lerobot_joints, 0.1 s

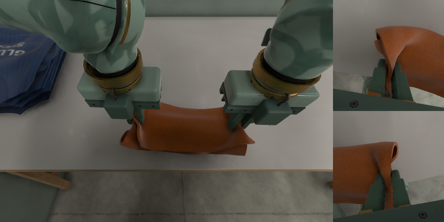R joints 140 42 -102 137 -101 97 -116, 396 -145 897, 7 0 -100, -4 -100 0, 13. L joints 131 26 -92 127 137 -103 130, 407 63 899, 9 -1 -100, -5 -100 0, 11. Torso joints 142. Base. Head 0 54. Camera 235 -1 1161, 58 0 -81, 0 -100 0
{"right_j1.pos": 140.4, "right_j2.pos": 42.2, "right_j3.pos": -101.9, "right_j4.pos": 136.7, "right_j5.pos": -100.8, "right_j6.pos": 96.8, "right_j7.pos": -116.4, "right_grip.pos": 11, "left_j1.pos": 130.5, "left_j2.pos": 26.2, "left_j3.pos": -91.8, "left_j4.pos": 127.2, "left_j5.pos": 136.9, "left_j6.pos": -102.6, "left_j7.pos": 129.6, "left_grip.pos": 10, "t1.pos": 142.3, "forward.pos": 0.0, "left.pos": 0.0, "turn_left.pos": 0.0, "pan.pos": -0.1, "tilt.pos": 54.3}

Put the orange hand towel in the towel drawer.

{"right_j1.pos": 141.1, "right_j2.pos": 42.6, "right_j3.pos": -101.9, "right_j4.pos": 136.8, "right_j5.pos": -100.4, "right_j6.pos": 97.3, "right_j7.pos": -118.8, "right_grip.pos": 6, "left_j1.pos": 131.8, "left_j2.pos": 26.0, "left_j3.pos": -91.7, "left_j4.pos": 128.4, "left_j5.pos": 137.8, "left_j6.pos": -102.2, "left_j7.pos": 133.3, "left_grip.pos": 6, "t1.pos": 140.3, "forward.pos": 0.1, "left.pos": 0.0, "turn_left.pos": 0.0, "pan.pos": -0.1, "tilt.pos": 54.4}
